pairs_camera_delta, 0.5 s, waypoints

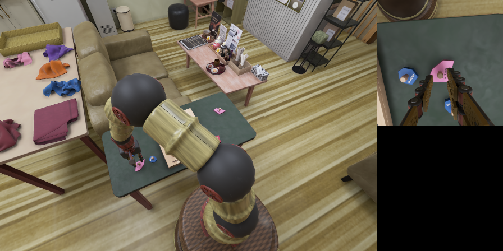R -282 196 948, 0 56 83, -92 32 -22, 28. Base. Camera 966, 0 -56 -83

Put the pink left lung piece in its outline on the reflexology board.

position x=+0 y=+11 z=+17 rotation rx=+0.0 ry=+0.3 rz=+0.2 | base forward=+0 left=+0 turn_left=+0.0
